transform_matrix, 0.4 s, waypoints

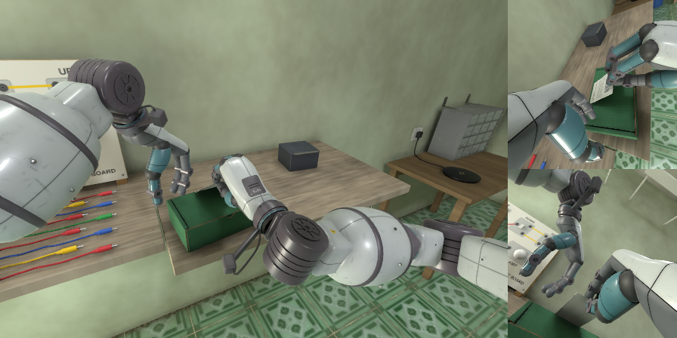R 775 35 962, 88 4 -47, 46 3 89, 0, tips 21 47 152, 30 62 153, 6 63 153. L 807 149 943, -12 14 -98, -66 73 18, 50, tips 21 -23 153, 30 -94 155, 6 -93 154. Base. Camera 298 191 1250, 79 -40 -46, -44 -90 2
right matrix: -0.050 0.465 0.884 0.775 0.999 0.027 0.042 0.035 -0.005 0.885 -0.466 0.962; gripper: 0.000; thumb: 0.021 0.047 0.152; index: 0.030 0.062 0.153; middle: 0.006 0.063 0.153
left matrix: -0.742 -0.660 -0.117 0.807 -0.670 0.729 0.139 0.149 -0.006 0.182 -0.983 0.943; gripper: 0.050; thumb: 0.021 -0.023 0.153; index: 0.030 -0.094 0.155; middle: 0.006 -0.093 0.154
base: 0.000 0.000 0.000

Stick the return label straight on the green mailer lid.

right matrix: -0.047 0.537 0.842 0.764 0.999 0.037 0.033 0.034 -0.013 0.843 -0.538 0.936; thumb: 0.022 0.059 0.147; index: 0.029 0.054 0.150; middle: 0.006 0.058 0.151
left matrix: -0.752 -0.648 -0.118 0.809 -0.659 0.738 0.144 0.106 -0.006 0.186 -0.983 0.943; gripper: 0.051; thumb: 0.021 -0.022 0.153
base: -0.001 0.000 0.000
